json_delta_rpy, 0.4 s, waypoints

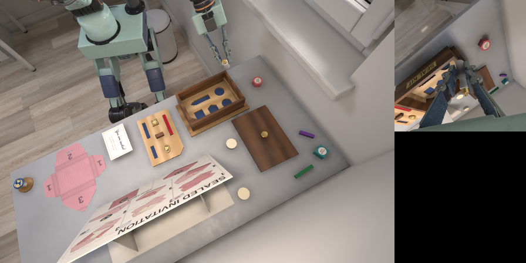R 275 471 128, 35 28 -89, -7 96 27, 19. Base. Camera 810 380 748, -39 -5 -92, 10 99 -9

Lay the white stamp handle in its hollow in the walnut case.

{"arm": {"position": {"x": 26.0, "y": -28.5, "z": 4.5}, "rotation": {"roll": 3.6, "pitch": 20.1, "yaw": -15.9}, "grip": 0.07}}
